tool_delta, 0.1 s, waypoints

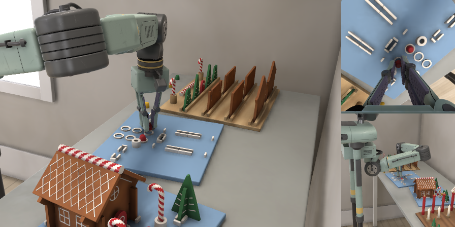R -41 428 912, 0 100 0, -92 0 -39, 13. Base. Camera 474, 1 40 91, 100 -3 0

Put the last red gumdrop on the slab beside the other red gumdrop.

R500500501500500500498 B500500500
